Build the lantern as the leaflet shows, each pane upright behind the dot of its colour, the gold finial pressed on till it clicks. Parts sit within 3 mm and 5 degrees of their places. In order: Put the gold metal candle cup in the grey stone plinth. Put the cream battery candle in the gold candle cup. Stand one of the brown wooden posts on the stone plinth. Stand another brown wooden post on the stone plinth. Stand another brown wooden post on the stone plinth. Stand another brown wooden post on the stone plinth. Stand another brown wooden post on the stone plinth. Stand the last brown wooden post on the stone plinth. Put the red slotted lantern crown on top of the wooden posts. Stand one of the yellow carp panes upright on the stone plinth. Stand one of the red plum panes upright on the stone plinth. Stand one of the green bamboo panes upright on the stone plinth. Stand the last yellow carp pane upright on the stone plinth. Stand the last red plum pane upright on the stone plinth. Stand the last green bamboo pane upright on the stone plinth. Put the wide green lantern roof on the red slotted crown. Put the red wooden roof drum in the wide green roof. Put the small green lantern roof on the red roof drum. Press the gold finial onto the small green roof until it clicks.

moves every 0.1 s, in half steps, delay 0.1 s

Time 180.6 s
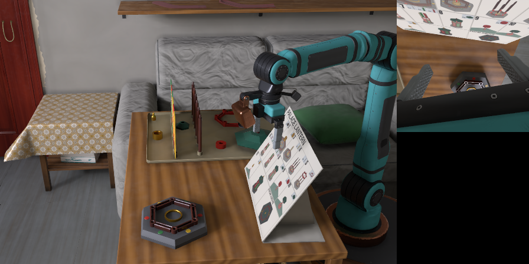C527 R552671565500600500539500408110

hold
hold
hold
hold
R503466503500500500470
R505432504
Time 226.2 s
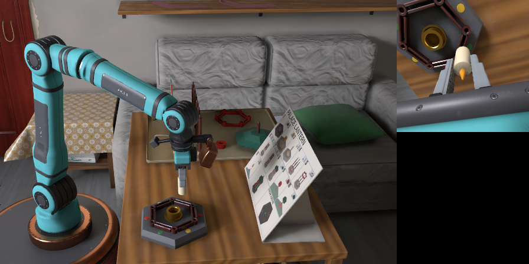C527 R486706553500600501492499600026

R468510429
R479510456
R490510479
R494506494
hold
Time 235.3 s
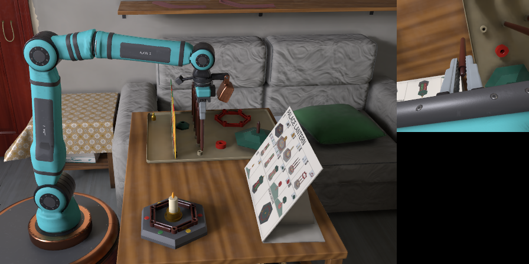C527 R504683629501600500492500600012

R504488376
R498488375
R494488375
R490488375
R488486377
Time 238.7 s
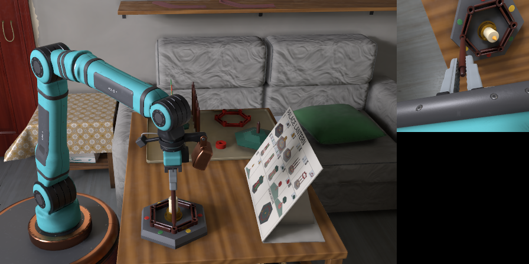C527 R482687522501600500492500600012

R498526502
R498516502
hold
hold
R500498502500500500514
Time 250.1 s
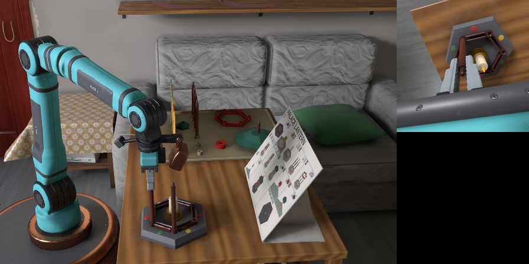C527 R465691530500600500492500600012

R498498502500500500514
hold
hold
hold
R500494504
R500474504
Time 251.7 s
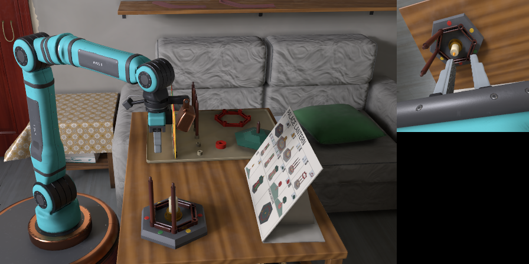C527 R470671552499600500492500600026

R528508629502500498506
R528510629
R528510629
R526510629
R526510629
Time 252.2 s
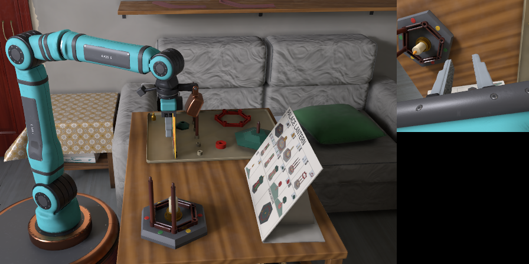C527 R476673582500600500492500600032

R526512629
R528512627
R528510629
R528510629
R528510629
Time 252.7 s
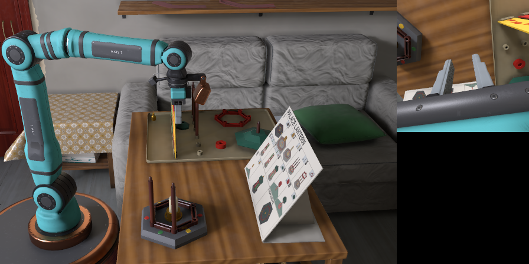C527 R483676612500600500492500600032

R528510627
R528510627
R526510629
R526512629
R526512629
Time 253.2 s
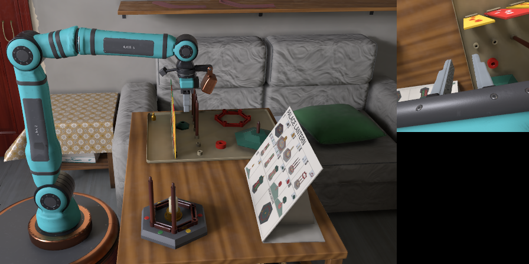C527 R489678641500600500492500600032

R528512627
R528512627
R528514623
R525516616
R520518598
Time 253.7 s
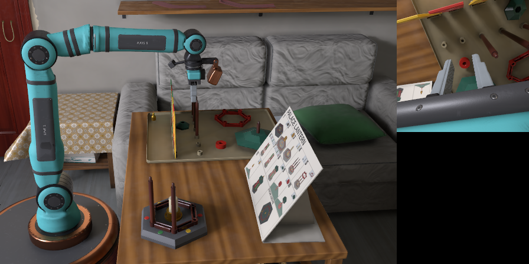C527 R496682671500600500492500600032

R516518576
R508518547
R504514524
R501508508
hold
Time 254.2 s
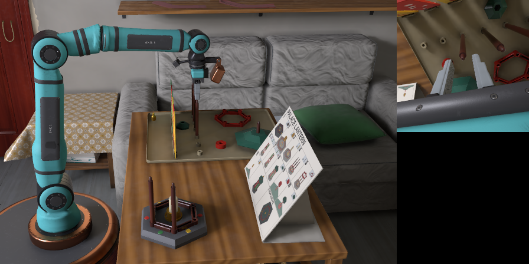C527 R499686684500600500492500600032

hold
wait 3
R496496498
R496496496
hold
hold
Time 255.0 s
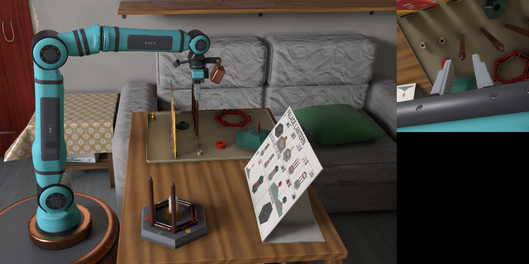C527 R499686684500600500492500600032

R498498498
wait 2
R498516498
R498536498
R498548498
R498546500
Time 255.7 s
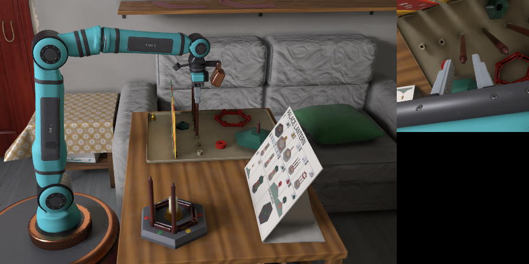C527 R499691684500600500492500600032

R496536500
R496524500
R496512498
hold
hold
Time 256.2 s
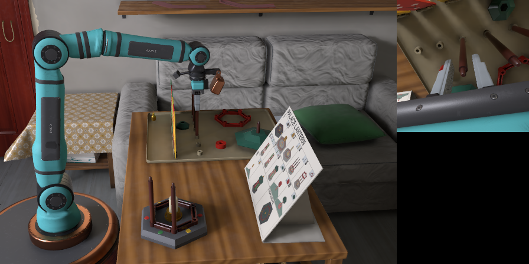C527 R499698684500600500492500600032

R498496498500500500468
hold
hold
hold
hold
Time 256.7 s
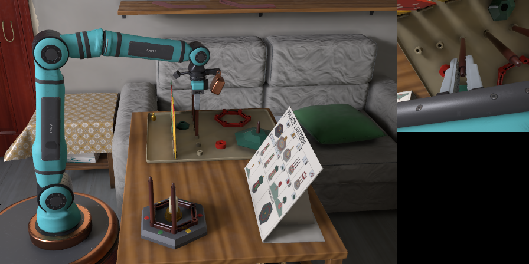C527 R499698684500600500492500600012

hold
R498476498
R498456494
R498450478
R496462454
R497474419
R497480393
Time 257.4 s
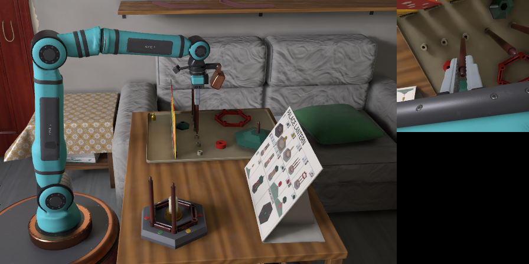C527 R499690680500600501492499600012

R496486379
R496488375
R496490373
R496492373
R496492373
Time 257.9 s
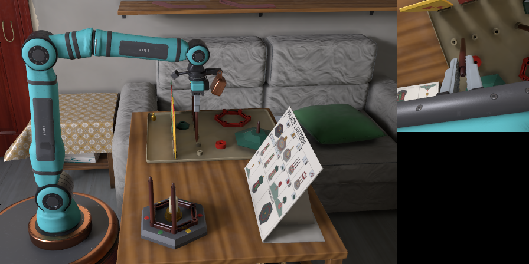C527 R498687654500600501492499600012

R496492373
R496492371
R496494373
R496494373
R496492373
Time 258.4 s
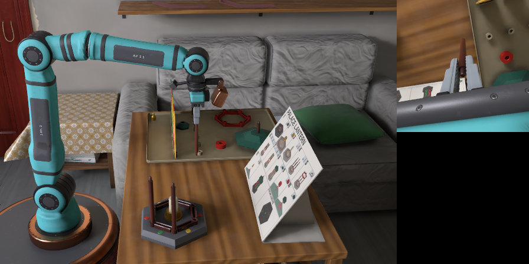C527 R498686624500600501492499600012

R496492373
R496492373
R496494373
R496494373
R498492375
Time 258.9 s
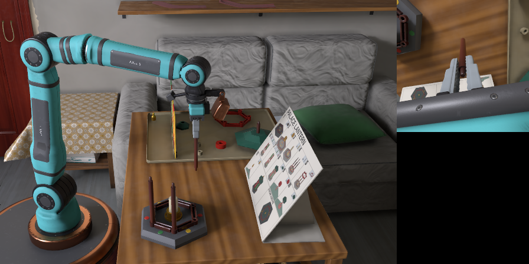C527 R498685595500600501492499600012

R498492375
R498494375
R496494373
R496494373
R496494375
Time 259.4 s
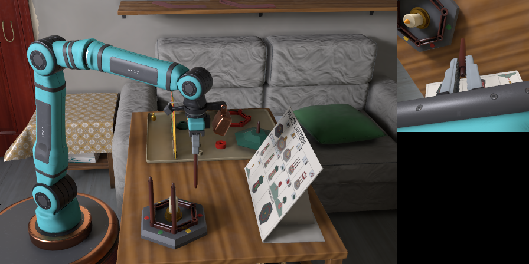C527 R497684566500600501492499600012

R498496379496500500500
R499500388
R498504405
R498508430
R497508458
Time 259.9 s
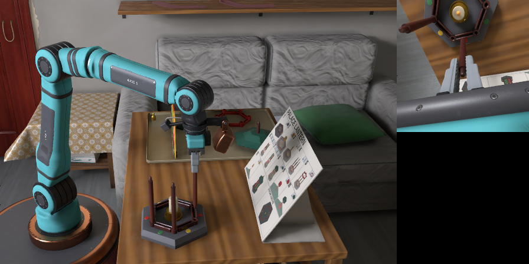C527 R497684538500600500492500600012

R498510478
hold
hold
hold
hold
hold
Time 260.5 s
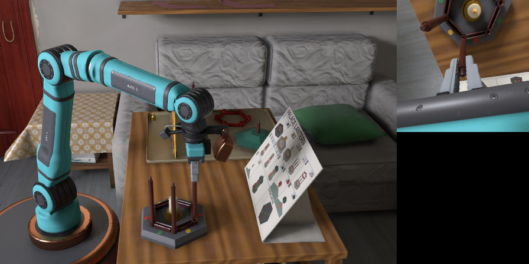C527 R497686532500600500492500600012

R500498504
R500498506
hold
R500496504
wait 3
R498510504
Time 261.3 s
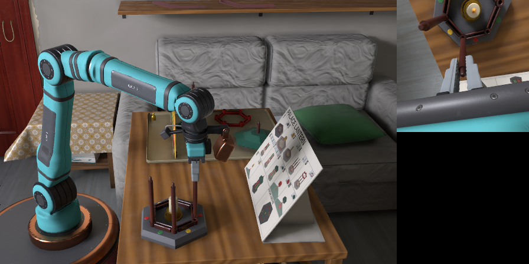C527 R497686532500600500492500600012

R496522504
R498528504
R498524502
R498516502
R498506502
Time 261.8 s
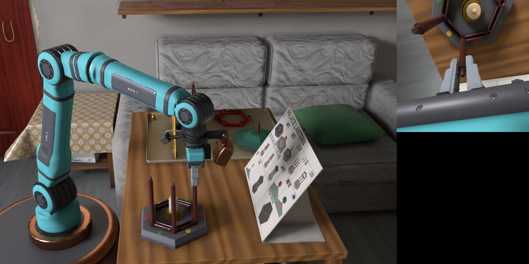C527 R497691533500600500492500600012

hold
hold
R500498502500500500514
hold
hold
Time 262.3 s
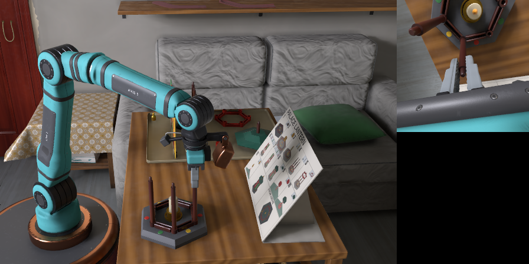C527 R497692532500600500492500600013

hold
R498484502
R498462502
R498440504
R498428504
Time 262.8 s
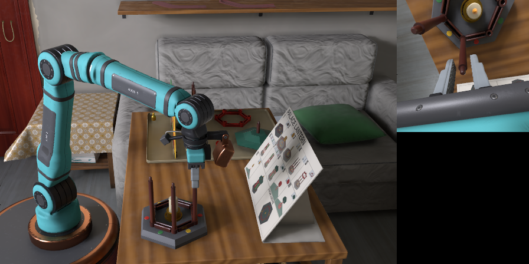C527 R497689532500600500492500600026

R499426518
R499428540
R500440572
R498456600
R498476620
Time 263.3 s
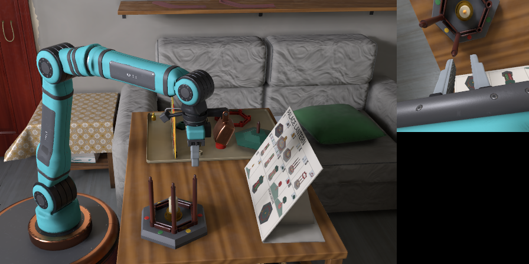C527 R497674539500600499492501600026

R498490628
R499500630
R499506630
R499508630
R497508630
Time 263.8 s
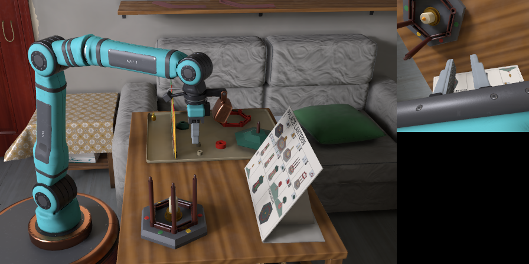C527 R497672568500600499492501600026

R499508630502500498506
R499508630
R499510630
R499508630
R500508628
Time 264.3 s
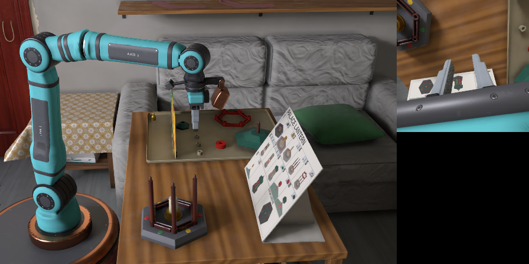C527 R497674598500600499492501600032

R500508628
R500510628
R497508630
R497508630
R499510630
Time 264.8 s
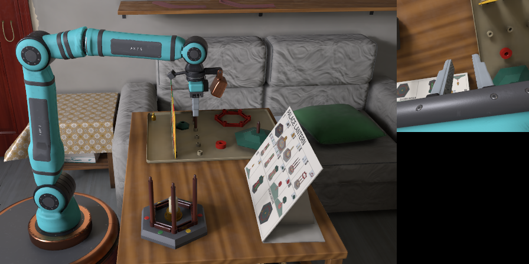C527 R497676628501600499492501600032

R500510628
R500510628
R500508628
R500508628
R500510628
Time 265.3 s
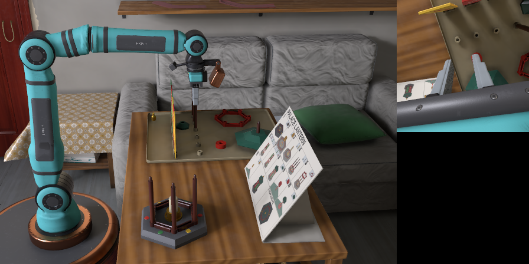C527 R497679658501600499492501600032

R499510630502500500500
R502512629
R502514623
R499514608
R499518588
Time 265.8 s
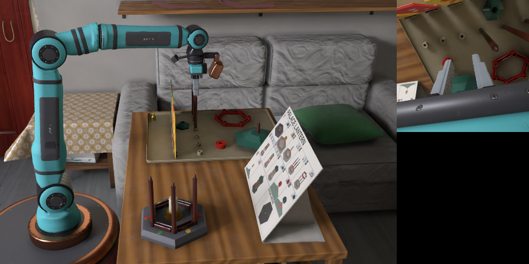C527 R497682688500600499492501600032

R499516560
R499514534
R499510514
hold
hold
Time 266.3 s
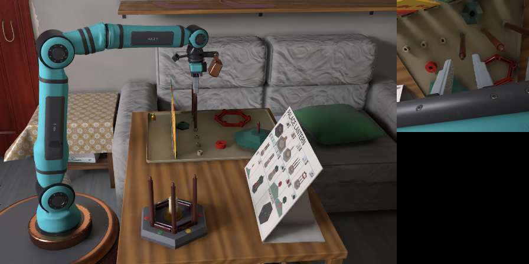C527 R497686702500600499492501600032

hold
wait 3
R498496496
hold
hold
hold
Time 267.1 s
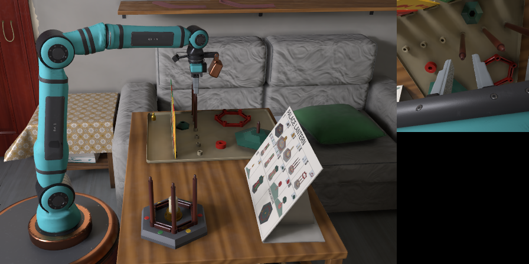C527 R498686702500600500492500600032

R496516498
R496536498
R496548498
R498546498
R498536498
R498524498
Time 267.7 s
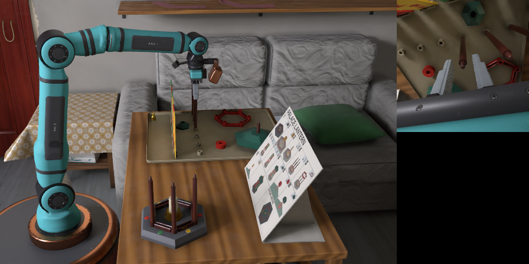C527 R497694701500600500492500600032

R498512498
hold
hold
R498496500500500500468
hold
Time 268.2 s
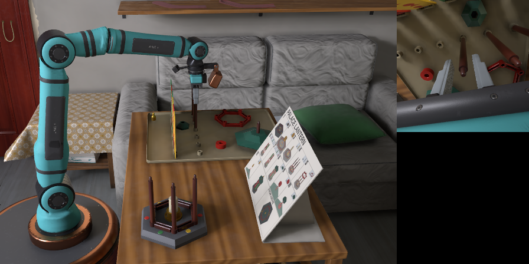C527 R497698701500600500492500600032

hold
hold
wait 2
R496474498
R497454492
R496448472
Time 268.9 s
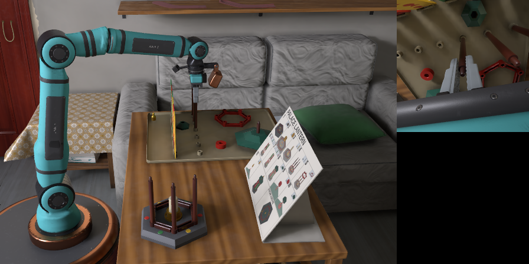C527 R497697701500600500492500600012

R498462446
R499474414
R499482390
R496486373
R497488369
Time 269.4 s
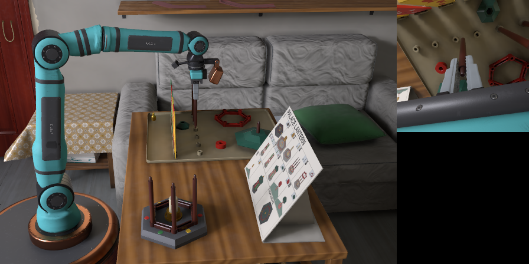C527 R498689687500600500492500600012

R495492369
R493492369
R489492369
R487492368
R485492368
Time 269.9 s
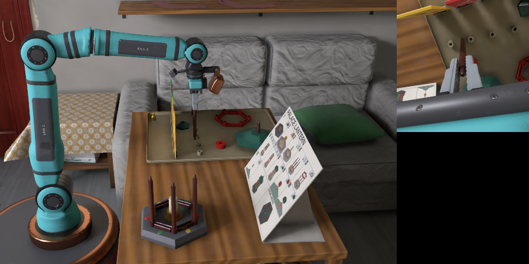C527 R497687657500600501492499600012

R481492368
R477492370
R474492371
R470492373
R468494373
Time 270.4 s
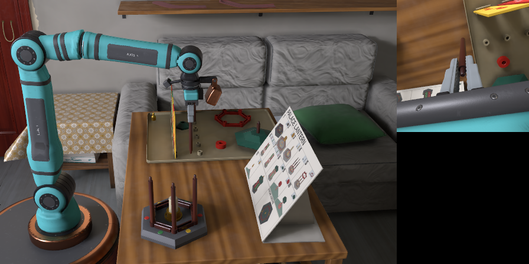C527 R492685627500600501492499600012

R464494373
R462494375
R458492376
R456492376
R452492378
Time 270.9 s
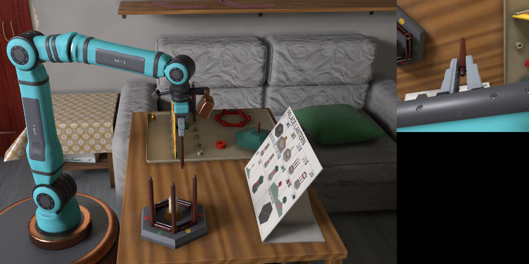C527 R484684597500600501492499600012

R450492378
R448492379
R445492381
R445496385
R447500391
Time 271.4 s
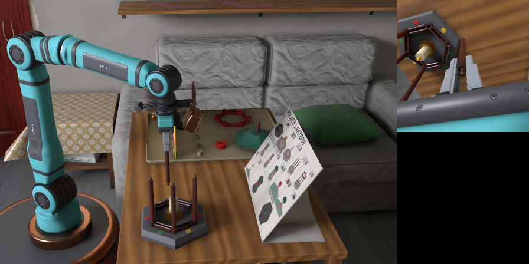C527 R473683569501600501492499600012

R455504408
R466508429
R479510456
R488510477
R495506492
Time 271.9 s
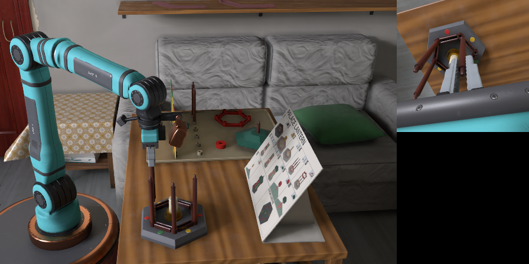C527 R464685549500600500492500600012

hold
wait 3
R498498504
R498498506
hold
hold
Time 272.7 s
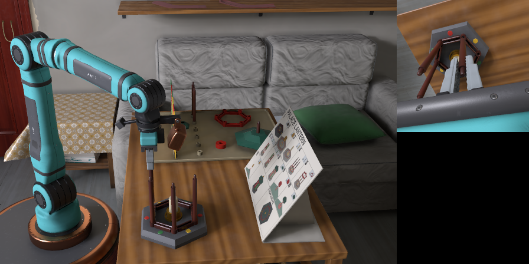C527 R463686548500600500492500600012

hold
R500510504
R500522504
R498530504
R498526502
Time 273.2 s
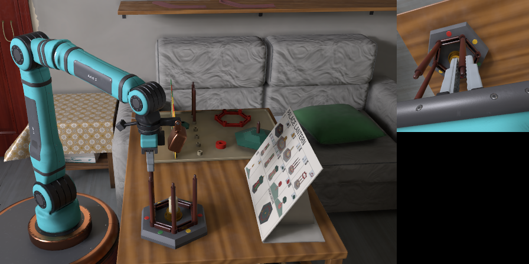C527 R463689549500600500492500600012

R498516502
hold
hold
R498498502500500500514
hold
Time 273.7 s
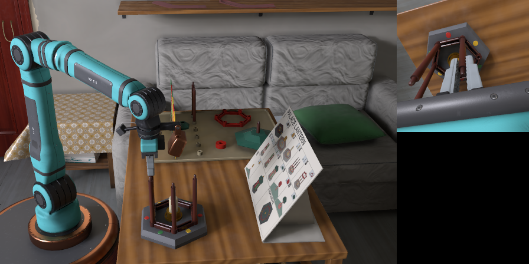C527 R463692549500600500492500600013

hold
hold
R500494502
R500474502
R498452502
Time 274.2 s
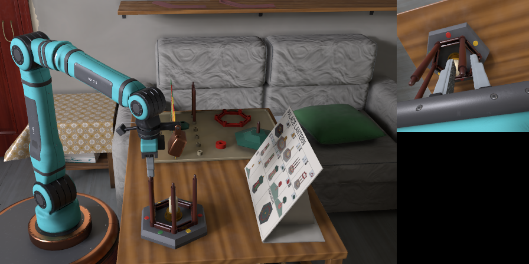C527 R463691549500600500492500600026

R498436502
R500430506
R504430522
R506432545
R512446577
